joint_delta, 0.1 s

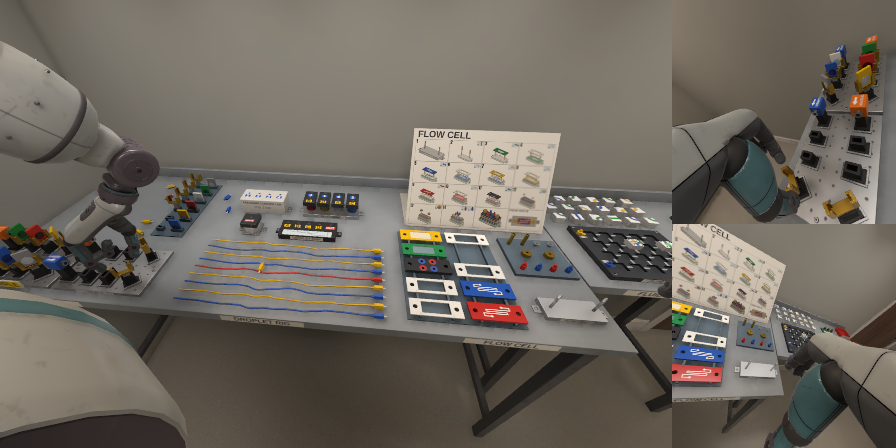R joints 77 54 -36 131 -128 100 -127, 629 -230 222, 0 0 -100, 100 0 0, 119, tips 21 -14 152, 30 130 154, 6 130 155. L joints 29 127 -52 117 104 -73 170, 238 719 95, -1 2 -100, 98 -22 -1, 28, tips 22 -25 153, 22 -92 155, 9 -54 90. Torso joints 453. Base. Head 36 40. Camera 198 50 560, 62 45 -64, 59 -81 0

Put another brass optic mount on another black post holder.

R501498498499499501500500t500500500 L488491533461485478439502t500501500i500499499m500500503 B500500500
